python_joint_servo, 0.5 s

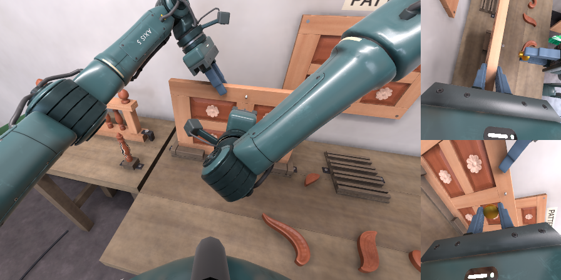R joints 123 5 -127 127 -135 100 56, 468 -76 238, 93 -24 -26, 23 -14 96, 31. L joints 87 2 -50 44 -90 98 -60, 574 -33 274, -13 -56 -82, -97 23 0, 20. Torso joints 345. Base. Head 0 42. Camera 113 0 500, 74 0 -67, 0 -100 0
right.servo_j([2.143, 0.090, -2.210, 2.224, -2.362, 1.748, 0.971])
right.gripper.move(0.031)
left.servo_j([1.511, 0.032, -0.873, 0.766, -1.577, 1.719, -1.052])
left.gripper.move(0.020)
torso.move(0.345)
base.move(0.000, 0.000, 0.000)
head.move(0.000, 0.733)

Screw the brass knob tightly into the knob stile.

right.servo_j([2.202, -0.042, -2.419, 2.141, -2.515, 1.770, 0.840])
right.gripper.move(0.000)
left.servo_j([1.507, 0.034, -0.873, 0.769, -1.576, 1.719, -1.052])
left.gripper.move(0.000)
head.move(0.001, 0.731)
